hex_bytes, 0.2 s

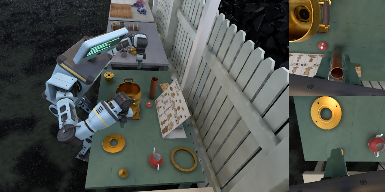R -51 854 674, 0 100 1, 95 0 33, 0. L 33 800 1243, -1 100 0, 8 0 100, 23. Base. Camera 1155, 6 67 74, 100 -9 0

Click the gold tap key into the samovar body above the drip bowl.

800800800800800800FFF5E09009348107FB9D1C96800800800
